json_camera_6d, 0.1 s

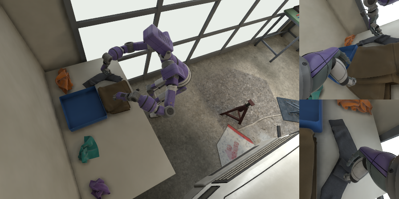R -408 -256 1674, 33 52 79, -92 1 39, 28, tips 15 26 124, 21 68 125, 4 68 125, -13 69 122. L -256 -2 1450, -30 40 87, 90 42 12, 51, tips 15 -14 124, 21 -80 126, 4 -80 126, -12 -81 122. Base. Camera 1469, 15 -46 -87
{"right": {"position": [-0.408, -0.256, 1.674], "rotation": [-0.194, 0.855, -0.482, -0.922, 0.008, 0.386], "gripper": 0.028, "thumb": [0.015, 0.026, 0.124], "index": [0.021, 0.068, 0.125], "middle": [0.004, 0.068, 0.125], "ring": [-0.013, 0.069, 0.122]}, "left": {"position": [-0.256, -0.002, 1.450], "rotation": [0.315, -0.815, 0.486, 0.899, 0.420, 0.123], "gripper": 0.051, "thumb": [0.015, -0.014, 0.124], "index": [0.021, -0.080, 0.126], "middle": [0.004, -0.080, 0.126], "ring": [-0.012, -0.081, 0.122]}, "base": [0.000, 0.000, 0.000]}

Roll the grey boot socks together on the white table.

{"right": {"position": [-0.389, -0.255, 1.669], "rotation": [-0.195, 0.856, -0.478, -0.959, -0.064, 0.276], "gripper": 0.034, "thumb": [0.015, 0.022, 0.124], "index": [0.021, 0.072, 0.125], "middle": [0.004, 0.071, 0.125], "ring": [-0.013, 0.072, 0.122]}, "left": {"position": [-0.256, -0.003, 1.450], "rotation": [0.314, -0.815, 0.487, 0.899, 0.420, 0.123], "gripper": 0.052, "thumb": [0.015, -0.013, 0.124], "index": [0.021, -0.080, 0.126], "middle": [0.004, -0.079, 0.125], "ring": [-0.012, -0.080, 0.122]}, "base": [0.000, 0.000, 0.000]}
